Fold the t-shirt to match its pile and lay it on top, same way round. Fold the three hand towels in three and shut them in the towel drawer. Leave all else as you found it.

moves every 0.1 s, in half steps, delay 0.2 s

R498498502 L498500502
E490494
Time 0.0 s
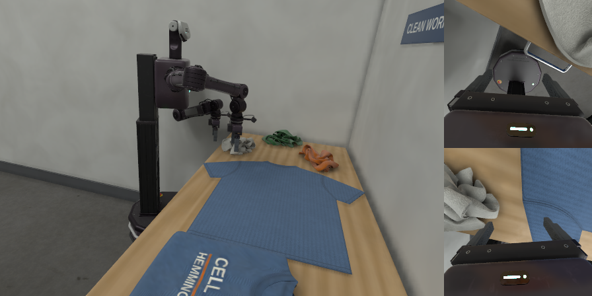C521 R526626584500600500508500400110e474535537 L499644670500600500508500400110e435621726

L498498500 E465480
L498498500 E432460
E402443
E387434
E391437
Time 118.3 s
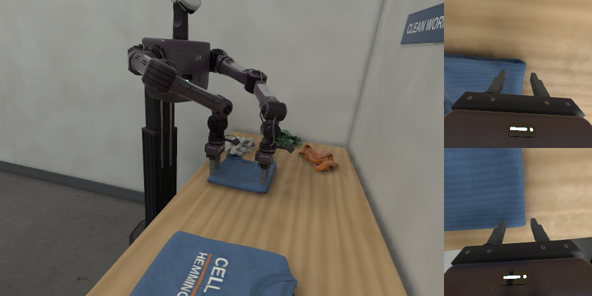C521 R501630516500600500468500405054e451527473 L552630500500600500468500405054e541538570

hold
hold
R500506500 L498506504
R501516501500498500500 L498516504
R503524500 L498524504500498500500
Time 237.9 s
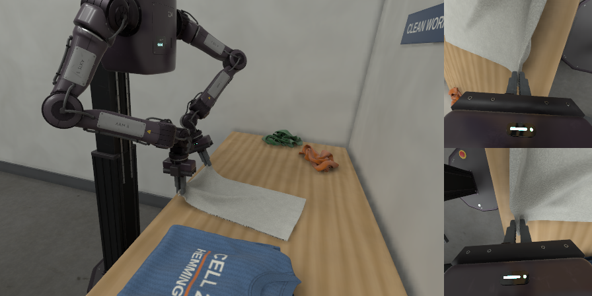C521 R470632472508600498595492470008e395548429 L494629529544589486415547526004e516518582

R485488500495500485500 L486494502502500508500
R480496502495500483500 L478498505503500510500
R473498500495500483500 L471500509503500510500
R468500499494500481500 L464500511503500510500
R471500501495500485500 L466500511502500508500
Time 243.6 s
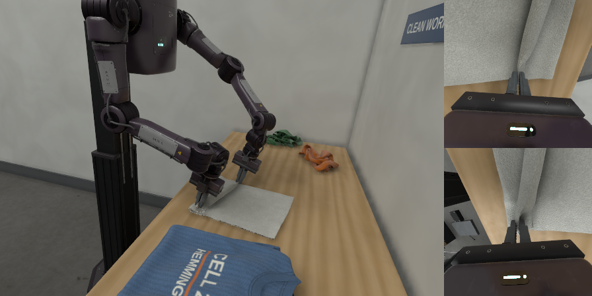C521 R488638462476597511588526460006e422559461 L527639512476597511412474541004e511525552

R498500501
L499498503
hold
hold
hold
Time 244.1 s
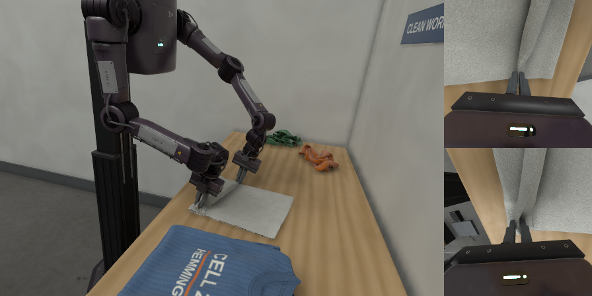C521 R488638462476597511588526460019e422559461 L527639512476597511412474541010e511525552

hold
hold
hold
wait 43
R508498498 L507498496
R517498493 L516498491499500498500
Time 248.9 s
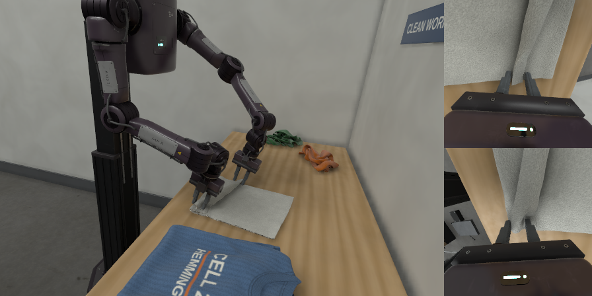C521 R488638462476597511588526460030e422559461 L527639512476597511412474541030e511525552

R524498488 L521498487
R527496487499500498500 L524498488499500498500
R527492487498500494500 L522492489497500497500
R524488488497500490500 L519486492496500493500
R522478491495500491500 L515476495497500490500
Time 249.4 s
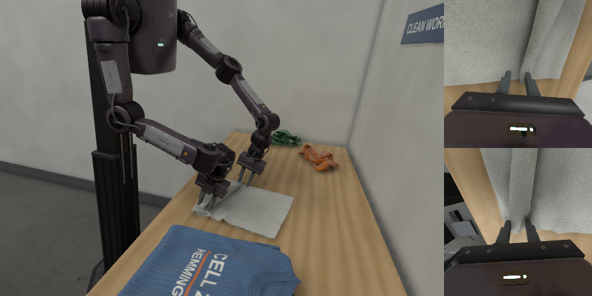C521 R494638459477597510588525460030e427558459 L533639509477597510412475541030e508525544

R521472493495500491500 L511470496495500491500
R519466494497500490500 L510464497495500491500
R513466494498500492500 L506464498496500493500
R507470496496500495500 L504468499496500495500
R503478497497500497500 L500474500499500496500
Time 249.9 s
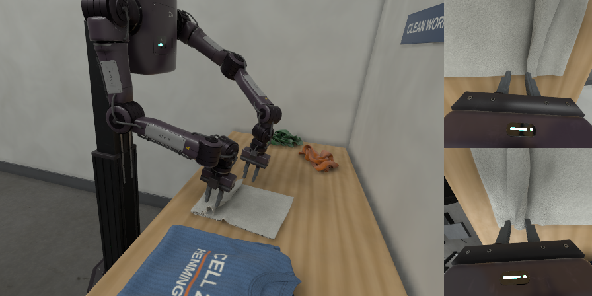C521 R500631456486599507590516459030e427558459 L537631507485599507411484542030e513521552

R502488499 L498484501
L498494501499500498500
hold
hold
R517484501499500498504 L510486505500498500504
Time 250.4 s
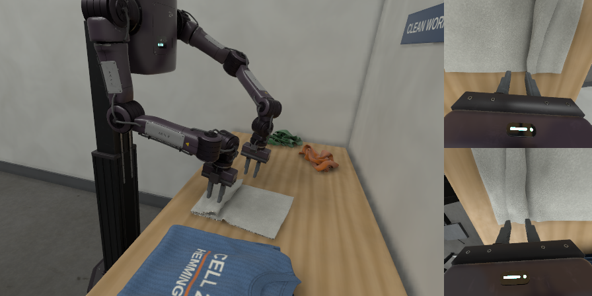C521 R501627456488599506590514459030e427558461 L538627507488599505410487542030e516519558

R538470501499498498500 L522470510499496498500
R554458500499496496500 L534456515499496496500e516470512
R565450501499496496500 L541452519499496496500
R567446500497496497500 L545446517497496497500
R568444502496496495500 L543446518499496496500
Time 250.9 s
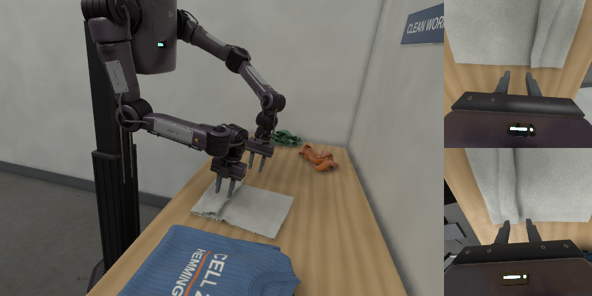C521 R511620456490599505591512461034e433557463 L544620509490599505409489540034e518515560

R567444500 L543446518499496496500
R567446500499496496500 L541448517499496496500
R563450499498496494500 L540450515
R558454499498498494500 L536454514499498498500
R546462498499498496500 L526462511499496496500
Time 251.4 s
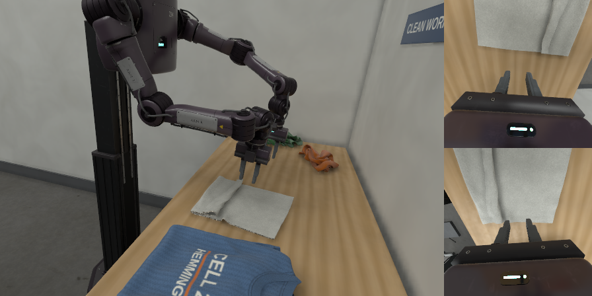C521 R531606456493600503593508464034e450551464 L557606513493600503407493536034e522507566

R531470499 L519472509
R513484500 L508486506
hold
hold
hold
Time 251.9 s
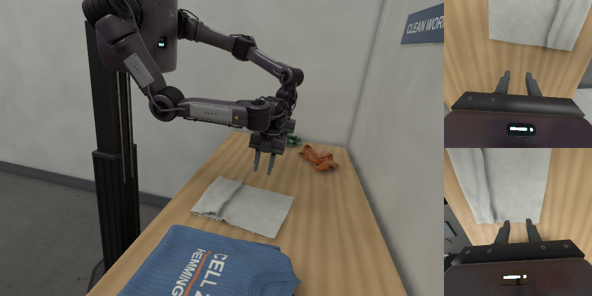C521 R540599456495600502593506465034e459546462 L563599516495600502406494534034e523503568

hold
R498498501
L496496499
hold
hold
hold
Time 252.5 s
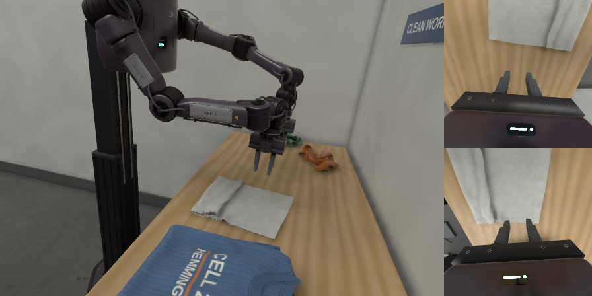C521 R540599456495600502593506465034e459546462 L563599515495600502406494535034e523503567

B503499498
B511497493
B521493486
R502502493500498500500 B529490481
B532489478
B531490478
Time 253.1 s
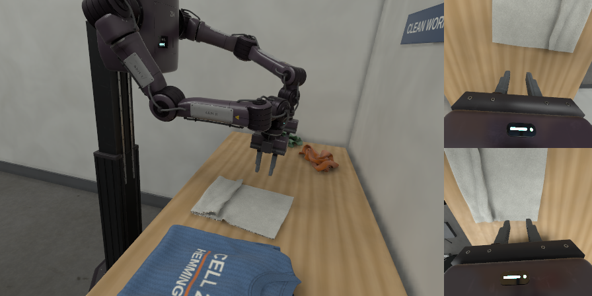C521 R542598452495600502593505463034e462546458 L566598511495600502407495536034e528503562

R494496502 B526491482
B517494489
hold
hold
hold
